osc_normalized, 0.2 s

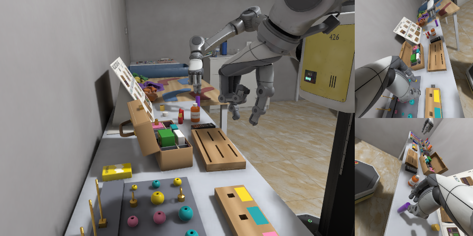R 431 -438 106, 0 0 -100, 35 94 0, 16, tips 16 35 134, 26 67 136, 8 66 135, -11 44 67. L 504 287 204, 0 0 -100, -50 87 0, 13, tips 15 -30 134, 16 -71 136, 7 -47 79, -11 -43 71. Base. Camera 698 730 354, -13 -94 -31, -99 15 -3

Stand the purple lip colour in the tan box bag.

[0.001, 0.000, 0.019, 0.000, 0.000, 0.000, 0.39, 0.000, 0.000, 0.000, 0.000, 0.009, -0.003, -0.004, 0.018, 0.002, 0.000, 0.002, 0.007, 0.000, 0.000, 0.000, 0.000, 0.000, 0.000, 0.75, 0.000, 0.000, 0.000, 0.000, 0.000, 0.000, 0.000, 0.000, 0.000, 0.000, 0.000, 0.000, 0.000, 0.000, 0.000]
